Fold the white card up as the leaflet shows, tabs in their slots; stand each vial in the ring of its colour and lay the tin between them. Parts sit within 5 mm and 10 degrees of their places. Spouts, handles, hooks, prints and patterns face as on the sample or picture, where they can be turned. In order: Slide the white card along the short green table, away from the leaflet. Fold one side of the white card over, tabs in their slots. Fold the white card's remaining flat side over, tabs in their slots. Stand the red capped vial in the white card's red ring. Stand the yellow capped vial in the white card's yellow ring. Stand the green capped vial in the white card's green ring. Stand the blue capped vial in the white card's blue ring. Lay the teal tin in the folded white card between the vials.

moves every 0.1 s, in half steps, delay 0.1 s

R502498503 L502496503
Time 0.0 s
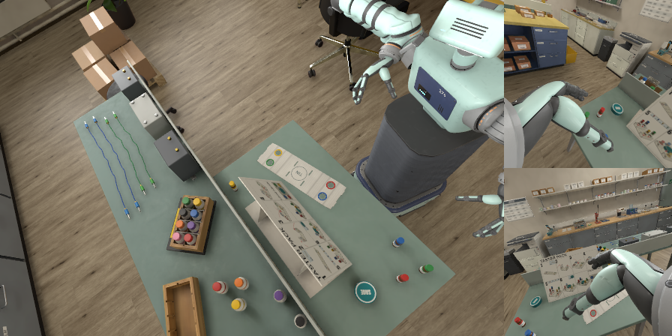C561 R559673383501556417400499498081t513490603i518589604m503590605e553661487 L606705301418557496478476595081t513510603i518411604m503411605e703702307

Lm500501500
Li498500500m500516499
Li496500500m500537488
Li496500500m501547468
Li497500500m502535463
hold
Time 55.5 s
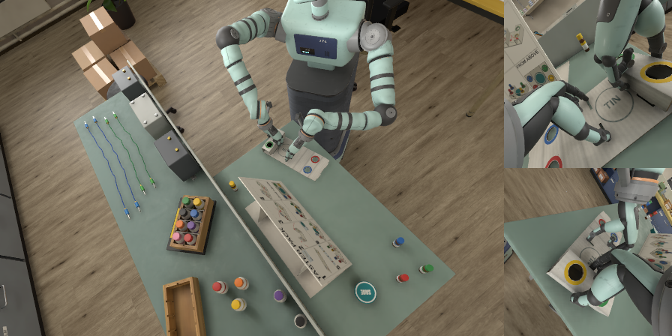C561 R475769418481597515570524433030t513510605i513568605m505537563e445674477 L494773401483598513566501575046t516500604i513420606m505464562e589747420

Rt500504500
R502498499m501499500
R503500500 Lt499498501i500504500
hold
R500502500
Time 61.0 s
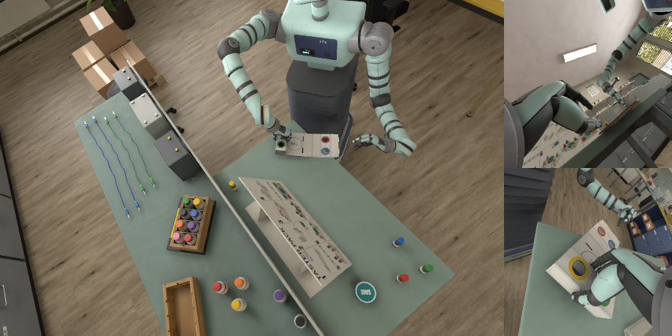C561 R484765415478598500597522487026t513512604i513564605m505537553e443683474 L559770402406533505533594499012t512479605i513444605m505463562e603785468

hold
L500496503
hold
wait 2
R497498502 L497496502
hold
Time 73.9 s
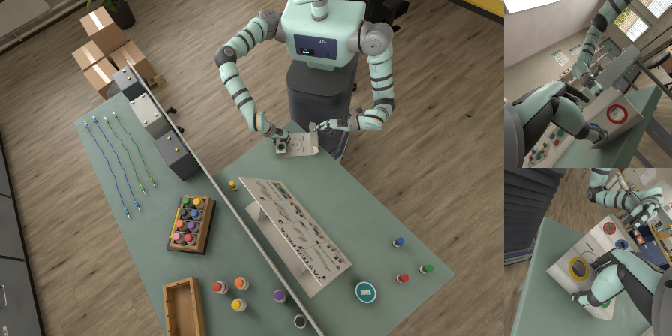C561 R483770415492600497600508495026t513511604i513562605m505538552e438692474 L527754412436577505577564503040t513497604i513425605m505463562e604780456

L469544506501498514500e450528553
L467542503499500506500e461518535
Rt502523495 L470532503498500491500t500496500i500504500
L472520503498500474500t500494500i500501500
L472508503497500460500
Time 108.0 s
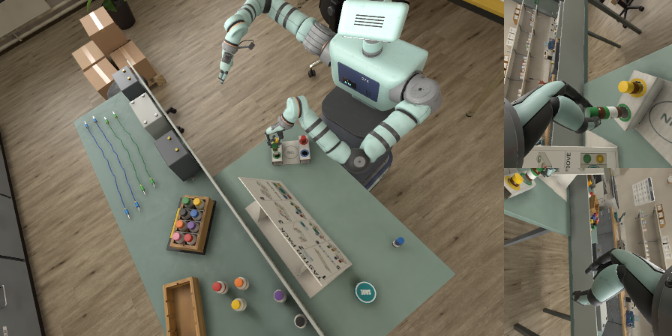C561 R431711467460591514467500406025t512513604i513565605m505537562e483689548 L477746398494590458599500485008t513475604i513447605m506462553e551735366

hold
L503496498
L505494496
hold
hold
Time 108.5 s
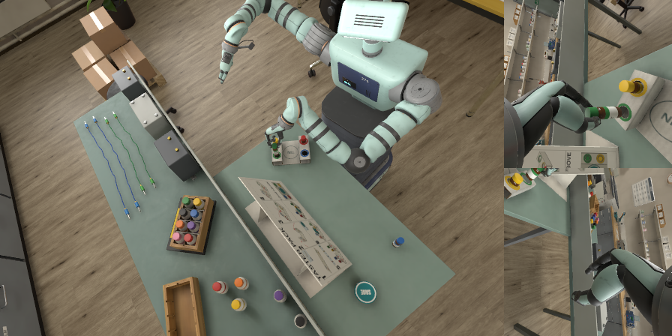C561 R431711467460591514467500406025t512513604i513565605m505537562e483689548 L477746397494590458599500485008t513475604i513447605m506462553e552735365

hold
L506504501501500502500
L507514500501500504500
L504522499
L504528499
L503532500
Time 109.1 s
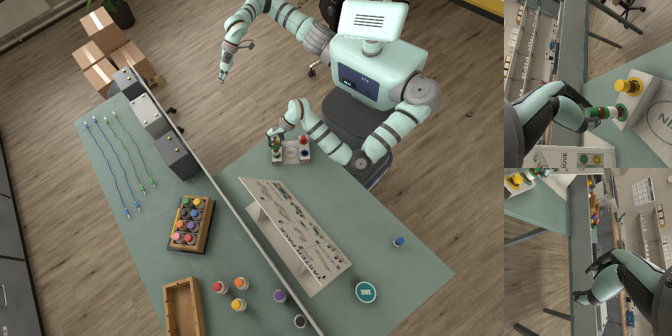C561 R431711467460591514467500406025t512513604i513565605m505537562e483689548 L477749397492590458599502485008t513475604i513447605m506462553e553738365

L503532500
L503526500
L504520499
hold
L503500500
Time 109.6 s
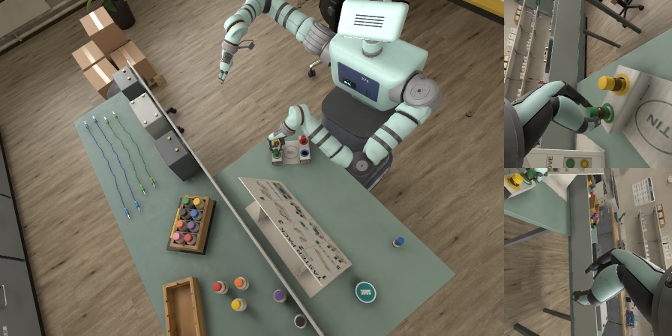C561 R431711467460591514467500406025t512513604i513565605m505537562e483689548 L477758397492590458599502485008t513475604i513447605m506462553e556742365

hold
hold
L503498500t500491498i502510497
L503500500t500497499i501503499
Lt500501500i500499500
Lt500501500
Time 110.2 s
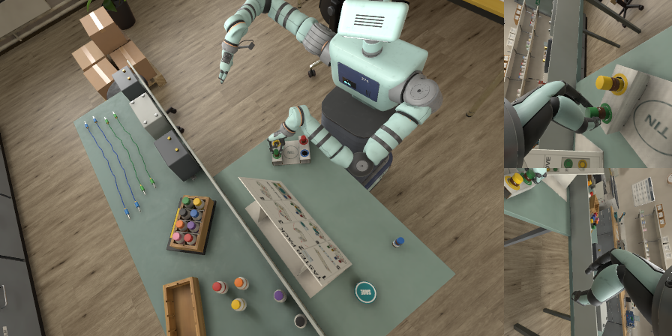C561 R431711467460591514467500406025t512513604i513565605m505537562e483689548 L477759397492590458599502485009t513476604i513447605m506462553e556742365

Lt500502500i499498500
L504492499t500502500i500498500
L510462493t500506500i500493500m500500501
L519434483t500509500i500490500m500501505
L545442461500498500500
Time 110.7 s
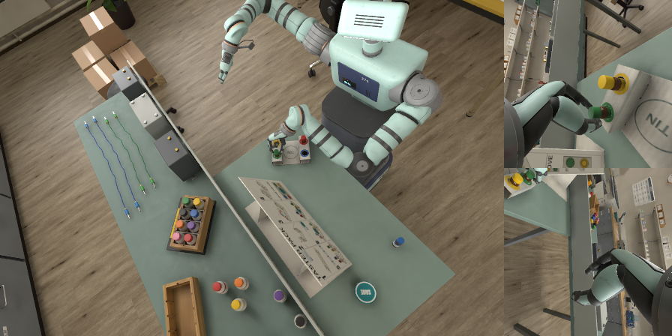C561 R431711467460591514467500406025t512513604i513565605m505537562e483689548 L478755397492590458599502485014t513479604i513443605m506462553e555741365

L568464438500494500500m499500505
L579474425500492500500m499500505
L580476424500494497500
L580476427500494497500m500500503
L580478427499492498500
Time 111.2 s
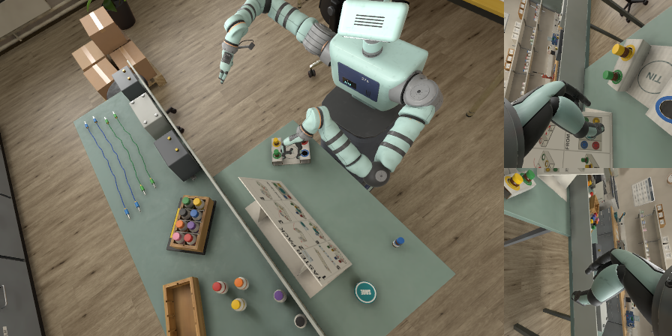C561 R431711467460591514467500406025t512513604i513565605m505537562e483689548 L497744378494591458599502489025t513487604i513434605m505463561e572739348

L582480425499492498500
L582482423499494498500e587496459
L582484423500494497500e591500468
L580486424500492497500e595498473
L580486424499492498500e598498481
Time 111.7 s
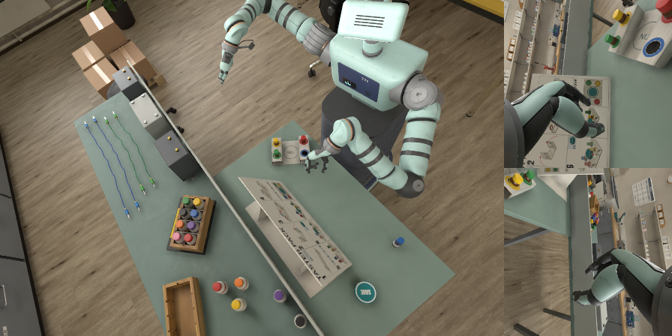C561 R431711467460591514467500406025t512513604i513565605m505537562e483689548 L517740360496591458600501494025t513487604i513434605m505463562e592738338

L582488425499494498500e600502489
L583490424499494498500e599504498
L582492423500492500500e595506506
L580492424502492499500e588508513
L582494423500494497500e580510519
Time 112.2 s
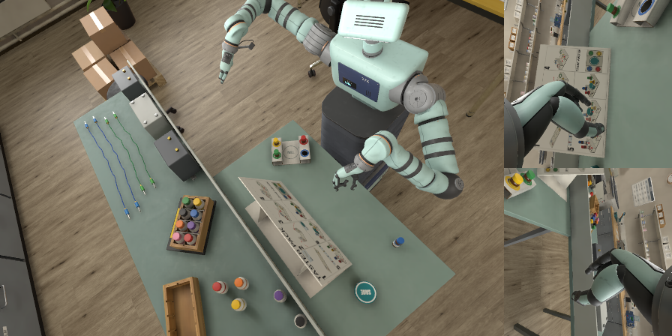C561 R431711467460591514467500406025t512513604i513565605m505537562e483690548 L539738339499591458600501500025t513487604i513434605m505463562e619738337

L582496423499494498500e571516524
L582500423499492498500e561520527
L580500424499492498500e551520527
L583502424499492498500e539522525
L582504423499492498500e531522524
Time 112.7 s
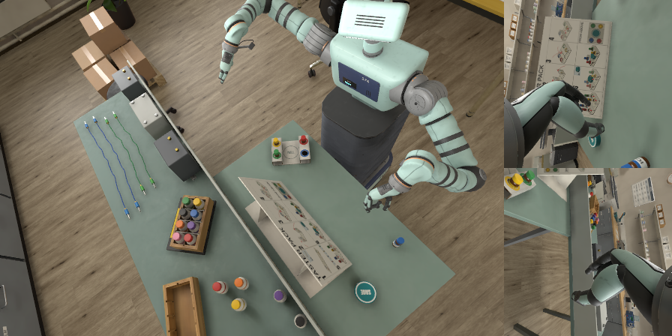C561 R432710467460591514467500406025t512513604i513565605m505537562e483689548 L561737318502591458600501506025t513487604i513434605m505463562e638743343

L576512428499492498500e520524523
L553538444e505540526
L528560464e492552529
L511542482e492536519
L505514496e496512505
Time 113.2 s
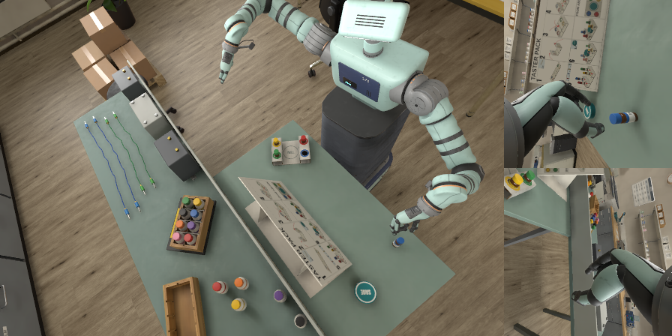C561 R432710467460591514467500406025t512513604i513565605m505537562e483689548 L577745301503591458599501510025t513487604i513434605m505463562e642753351

Le497502500
L501496502
L500500500t500497500i500503500
L502520496
L502538493t501492499i501508499m500500498
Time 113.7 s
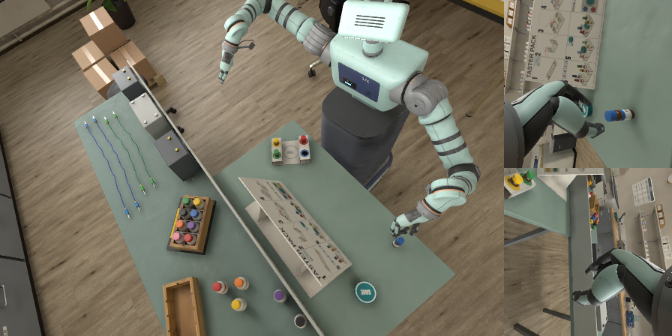C561 R432710467460591514467500406025t512513604i513565605m505537562e483689548 L577747300504591458599500510025t513486604i513435605m505463562e642754352

L503546490t500499500i500502500m500500501
L501544492t500495499i500505499m500500499e483534521
L501528494t500501501i500501501m500500501e484524515
L500512497t500495501i500504501
Lt500497501
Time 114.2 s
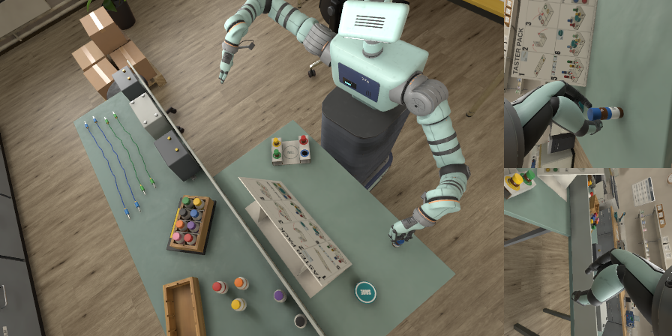C561 R432710467460591514467500406025t512513604i513565605m505537562e483689548 L577759298504591458599500510016t513481604i513441605m505463561e639762357

Lt500495500i500506500
Lt500495500i500506500
Lt500498499i500504499
Lt500493498i501508497m500500499
Lt501489497i502512496m500500497
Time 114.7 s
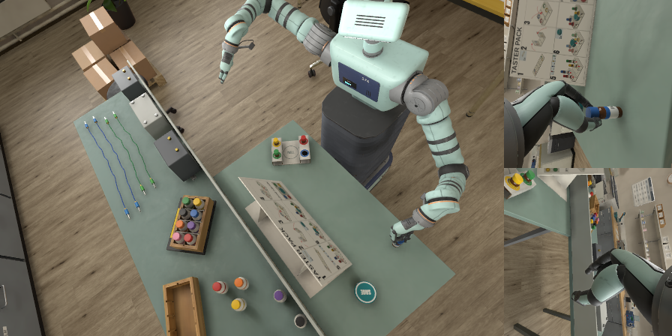C561 R432711467460591514467500406025t512513604i513565605m505537562e483689548 L577759298504591458599500510009t513477605i513446606m505463562e639763357

Lt501488497
Lt501488497m500500497
L502496503t501487496i501511496m500500497
hold
Li502512496m500500497
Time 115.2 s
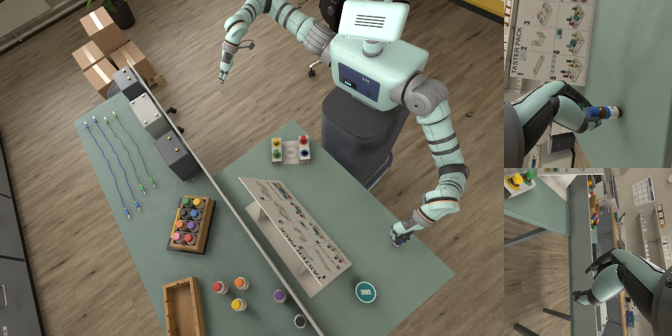C561 R432711467460591514467500406025t512513604i513565605m505537562e483689548 L577759298504591458599500511007t513476604i513448605m505463558e639763357

L501498502
hold
Li502513496m500500498
L501480502
L500448503
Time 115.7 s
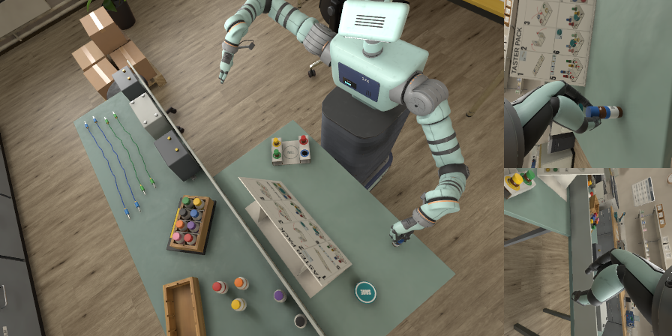C561 R432711467460591514467500406025t512513604i513565605m505537562e483689548 L577759298504591458599500511007t513475604i514448605m505463555e639762356

L496424508m500499498
L490414520500504500500e507442460
L480412533500508500500e503438460
L471414545500510500500e501432462
L464420555500512500500
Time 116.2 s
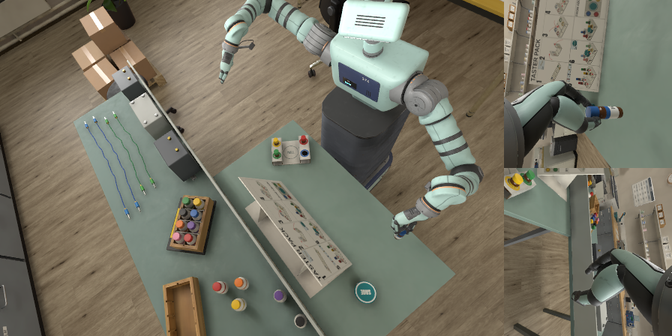C561 R432710467460591514467500406025t512513604i513565605m505537562e483689548 L574740302503591458600500508008t513475604i514448605m505462552e641749348

L458430564500514500500
L452444572501518502500e485444474
L448458577501520502500e475458477
L445474582501520502500e469466479
L441486585501520502500e464476479
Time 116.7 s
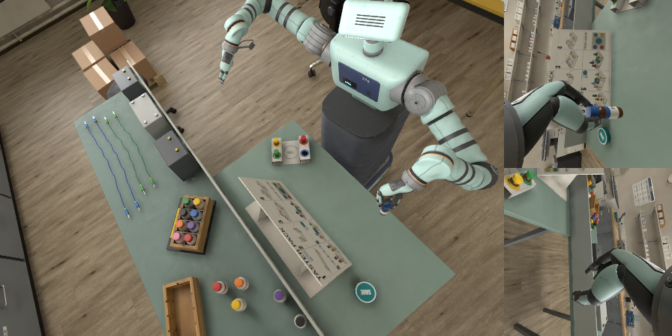C561 R432710467460591514467500406025t512513604i513565605m505537562e483689548 L562723320498590457600499494008t513475604i514448605m505462552e639731339

L441492585501520502500e457480480
L441496588501520502500e445486481
L441498588501522502500e438490482
L441498588501522502500e429490483
L441498588501522502500e418494487
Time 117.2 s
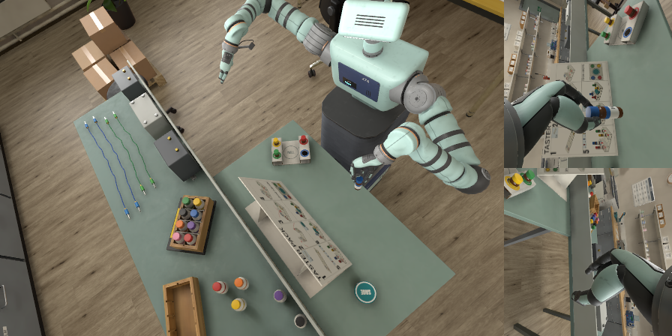C561 R432710467460591514467500406025t512513604i513565605m505537562e483689548 L545722343491590458597499476008t513475604i514448605m505462552e626724334

L440496586502522503500e411496492
L440498586502520503500e408496497
L441498588501520502500e402498504
L444500588501522502500e401504512
L444508588501522502500e402512519
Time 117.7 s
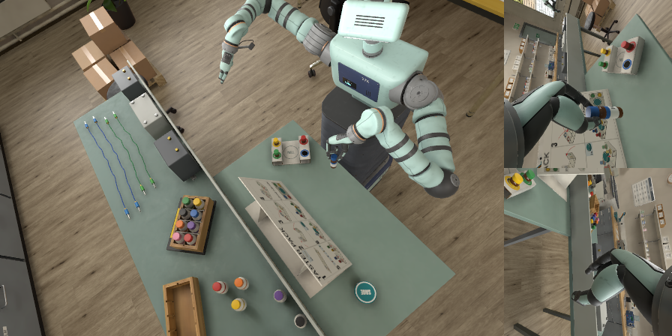C561 R431711467460591514467500406025t512513604i513565605m505537562e483689548 L528722366483591461591499458008t513475604i514448605m505462552e602720332

L443520584501520502500e408522527
L443530581501520502500e415536534
L450544576501518502500t502488497e427552540
L456558571500516503500
L467568553500514503500
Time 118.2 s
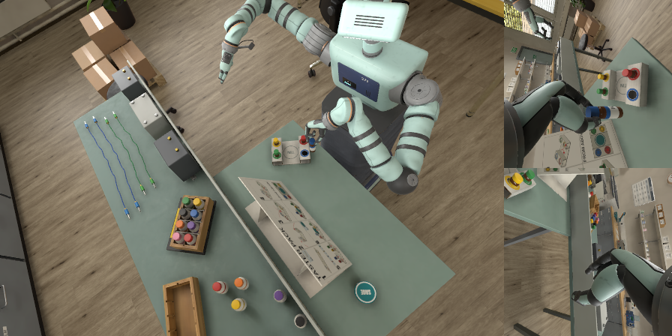C561 R431711467460591514467500406025t512513604i513565605m505537562e483689548 L512730388477591465582499443008t513475604i514448605m505462552e579726340

L483574531
L494558515501504502500e509568526
L500526507e506538515
hold
hold
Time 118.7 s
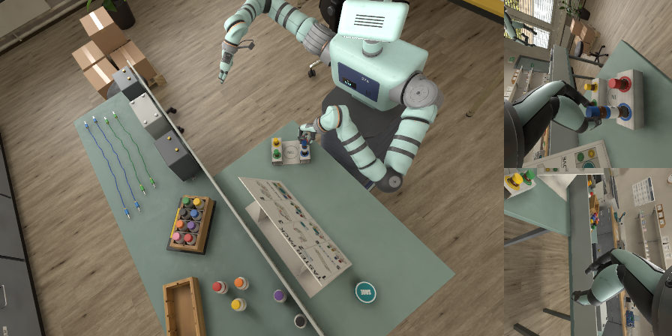C561 R431710467460591514467500406025t512513604i513565605m505537562e483689548 L507746396474591467578500437008t514475604i514448605m505462552e576742347

hold
L502502496503500500500
L501510492506500501500
L502520493
L503526500
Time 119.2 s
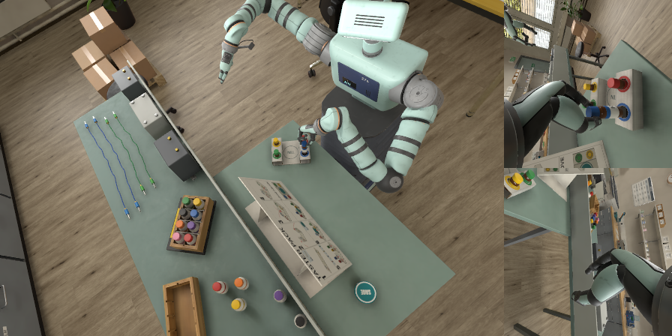C561 R431711467460591514467500406025t512513604i513565605m505537562e483689548 L507747396474591469578501437008t514475604i514448605m505462552e577744347

L503532500
L503534500
L503526500
L503518500
L503510500
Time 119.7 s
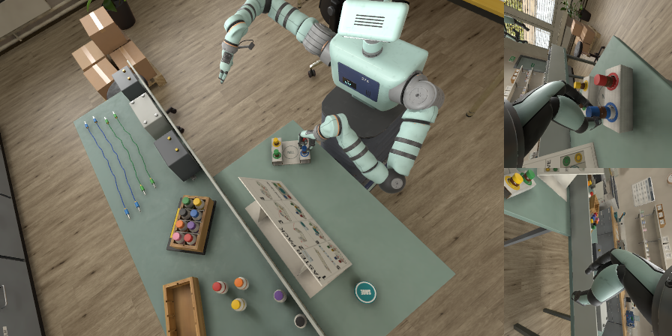C561 R431711467460591514467500406025t512513604i513565605m505537562e483689548 L506756396473591469578501437008t514475604i514448605m505462552e581751350

hold
hold
hold
L503498500t501493498i500506498
L503500500t499500500i500501500
Lt500501500i500499500
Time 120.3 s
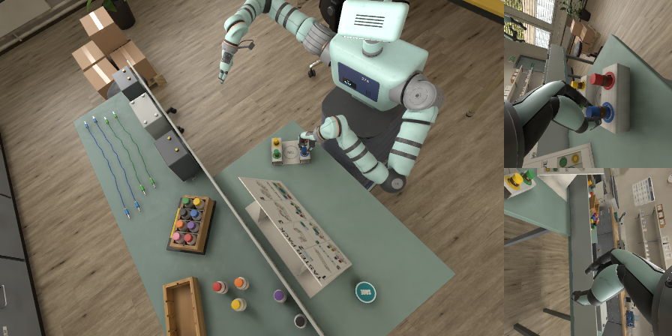C561 R431711467460591514467500406025t512513604i513565605m505537562e483689548 L506758396473591469578501437008t514476604i513447605m505462552e582752350

Lt500502500i501499500
Lt500502500i500498500
L504492499t500499500i500501500
L505462494t500504500i500495500m500500501e488480491
L506430485500496500500t500510500i500489500m500501505e480454480
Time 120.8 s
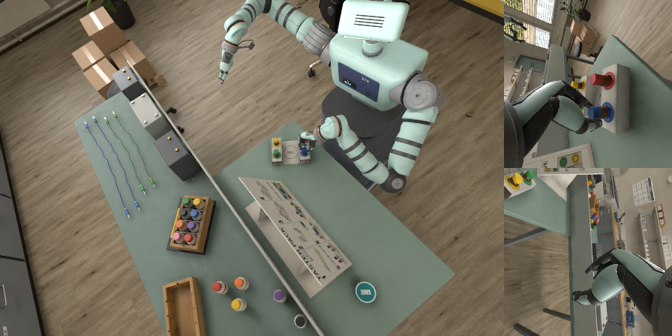C561 R431711467460591514467500406025t512513604i513565605m505537562e483689548 L507757395474591469578501437011t514478605i514446606m505462552e582752350

L511420459502490499500t499515500i499484500m500502506
L521426431503484498500t499518500i499482500m500501506
L526438415503480498500t499519500i499482500m500500505
L525448408504480499500t500518499i500484499e547462466
L526460402504478499500i500488498m500500502e553478474
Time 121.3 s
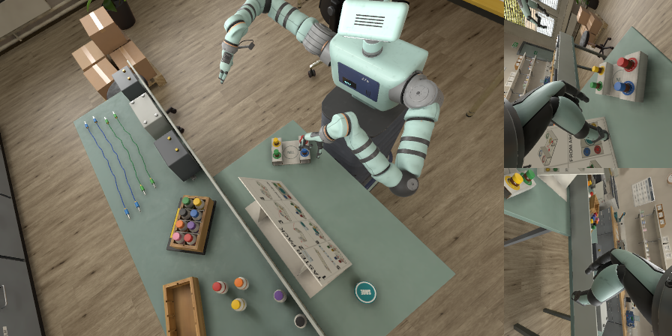C561 R431711467460591514467500406025t512513604i513565605m505537562e483689548 L511738379479592468585502448047t513501605i513420606m505464560e585737341

L528474398503478498500m500500501e557486479
L528484398503478498500m500500501e556494485
L530492397503476498500e554500489
L529496395502476499500
L529498395503476500500
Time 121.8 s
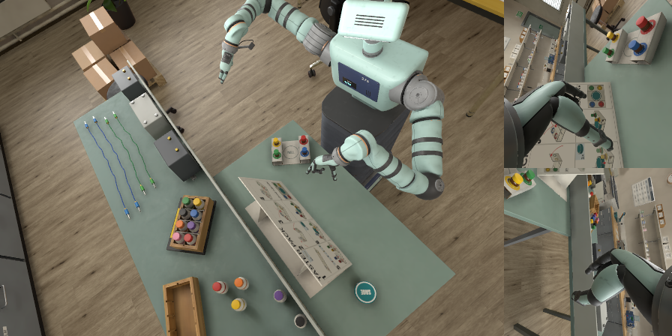C561 R431711467460591514467500406025t512513604i513565605m505537562e483689548 L519733350487594469595502467059t513509604i513412604m505464562e601733335

L530498397504476499500
L530498397503476498500e527500499
L529498395502476499500e517502499
L527498397502476499500e512498499
L527498397503476498500e506494498
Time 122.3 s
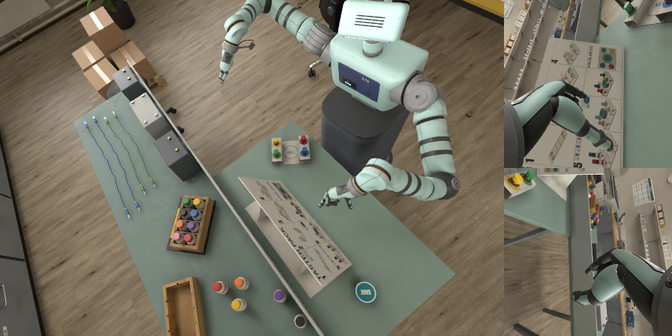C561 R432711467460591514467500406025t512513604i513565605m505537562e483689548 L527733321495596471599502490059t513509604i513412604m505464562e611732334

L527498397504476499500e500490497
L528500398503476500500e493492498
L530500397502476499500e486490498
L527506397503476498500
L525516398502476499500
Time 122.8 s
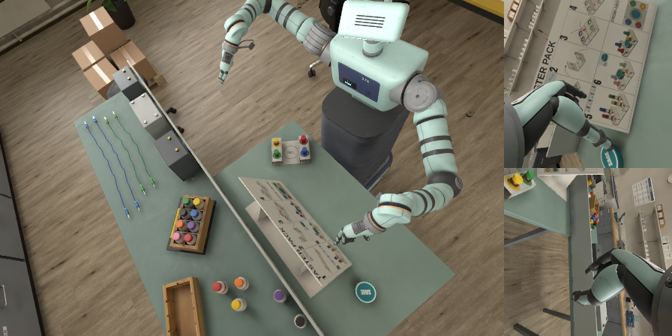C561 R432710467460591514467500406025t512513604i513565605m505537562e483689548 L535734292502597476599501512059t513509604i513412604m505464562e611730334

L525530403502476499500
L525542408502478499500
L523554415500480500500
L519564425500482500500
L514574449500488500500
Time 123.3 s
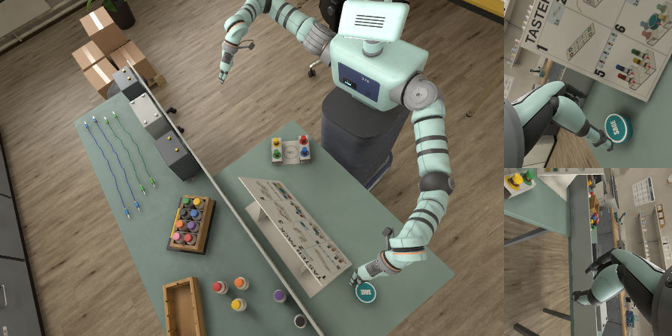C561 R432711467460591514467500406025t512513604i513565605m505537562e483689548 L542745266507598480595500532059t513509604i513412604m505464562e605727333

L506574475
L501546492
hold
hold
hold
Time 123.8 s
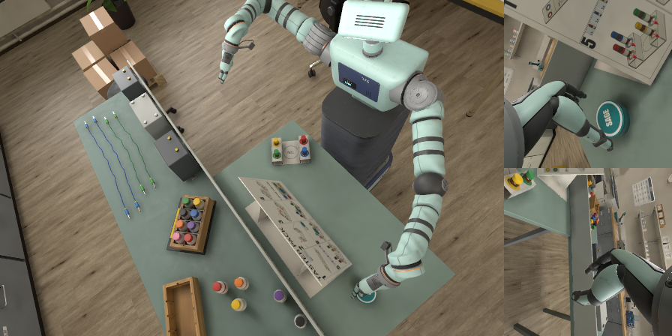C561 R432710467460591514467500406025t512513604i513565605m505537562e483689548 L543758260507598481593500536059t513509604i513412604m505464562e601730334

hold
hold
L503520500t500499500i500502500
L503544498
L503550498i500501500
L502546499t500495501i500506501
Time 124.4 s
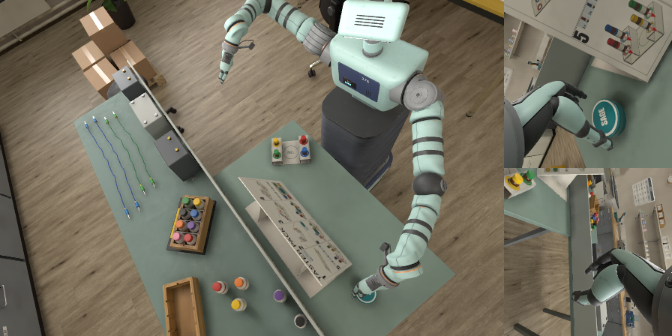C561 R432711467460591514467500406025t512513604i513565605m505537562e483689548 L543763260507598481593500536057t513508604i513414604m505464562e601732335

L503530500t500489501i500511501
L501512502t500487501i500511501
Lt500495501i500505501
L502498503t500492501i500508501m500500498
Lt500487501i500514501m500500497
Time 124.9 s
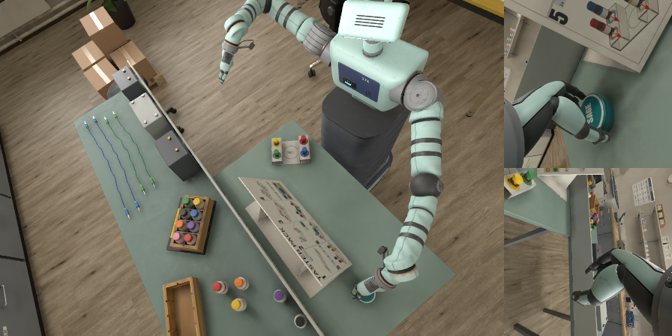C561 R432710467460591514467500406025t512513604i513565605m505537562e483689548 L543771259507598480593500536045t513501605i513422605m505464562e600734336

hold
Li501514500m500500497
hold
L501492502t501487500m500500497
L502464503
L500434507
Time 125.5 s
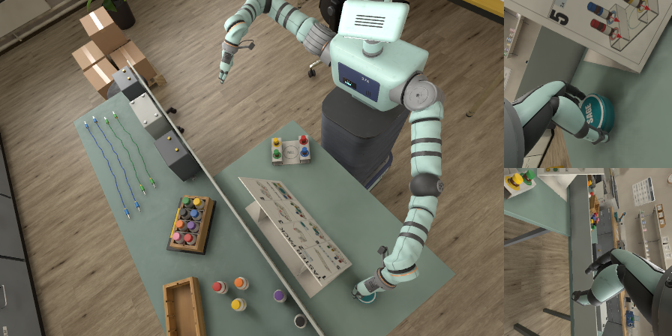C561 R431711467460591514467500406025t512513604i513565605m505537562e483689548 L543770259508598481593500536044t513500605i513424606m505463557e600734336

L496418518500506500500m500500498
L493412533500512500500
L486414551500516500500
L482418562500520500500m500499498
L478422570501524502500
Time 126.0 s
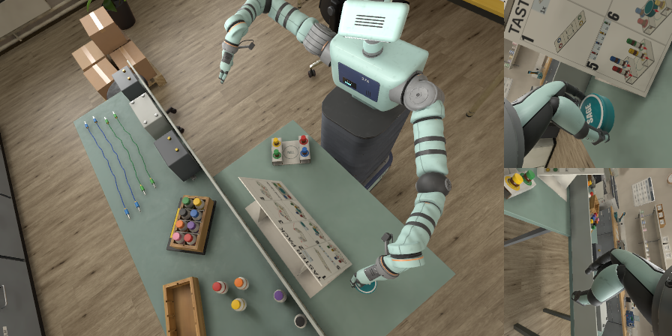C561 R432710467460591514467500406025t512513604i513565605m505537562e483689548 L540748267506598479596500527044t513500605i513424606m505463555e603729334

L477428575503526500500
L475442582502528499500
L472454589500532500500
L471468595501534502500
L469482599503534500500
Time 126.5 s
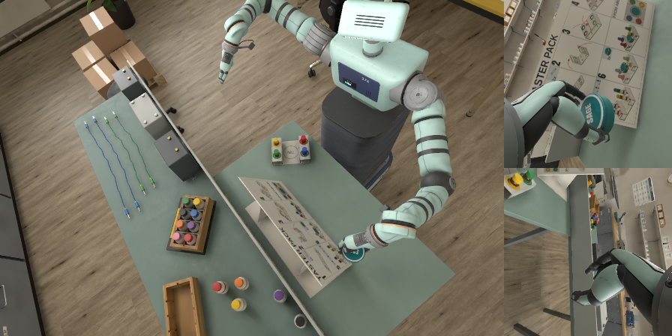C561 R431711467460591514467500406025t512513604i513565605m505537562e483689548 L533732290500597478600500500044t513500605i513424606m505462553e605727333

L468492600503534500500
L467496598503536500500
L468496600503536500500
L468498600503536500500e474514505
L468498600503536500500e468514507
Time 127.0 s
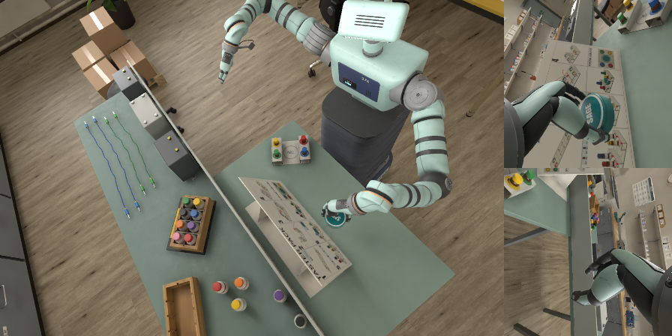C561 R431711467460591514467500406025t512513604i513565605m505537562e483689548 L523731317493598479595499468044t513500605i513424606m505462553e604729334

L468498600503536500500e463510508
L468496600501534502500
L468498600501534502500
L468498600503536500500
L468498600502536499500e445506517
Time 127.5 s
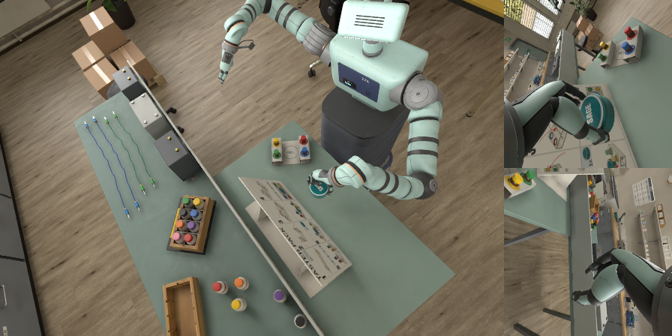C561 R431711467460591514467500406025t512513604i513565605m505537562e483689548 L514731344487598483579500439044t513500605i513424606m505462553e595731336

L468496600502536499500e440506520
L467496598503534500500e440504523
L468502597501534502500e441506528
L471506597501534502500e440508533
L471512595501534502500e441512538
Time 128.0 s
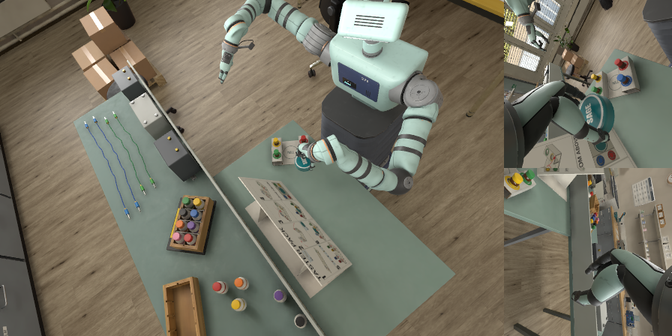C561 R431711467460591514467500406025t512513604i513565605m505537562e483689548 L504732371483598488554499416044t513500605i513424606m505462553e579732341

L470520593501534502500e441518542
L472532589500532500500e445526547
L473544583500530500500
L475554577501526502500
L482562566501522502500
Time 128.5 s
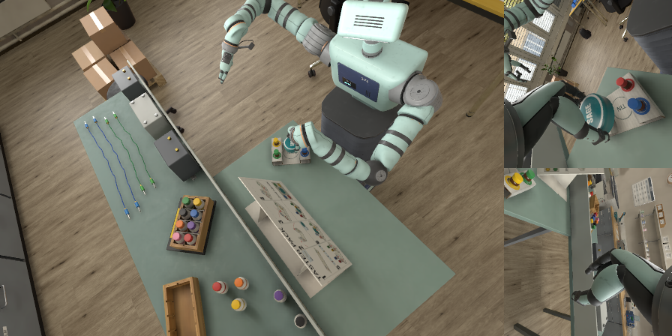C561 R431711467460591514467500406025t512513604i513565605m505537562e483689548 L494741397480598494526499403044t513500605i513424606m505462553e564737353

L490570540501514502500
L499570516501506502500e510554533
L504544502e509536521
L504512499500500500500
hold
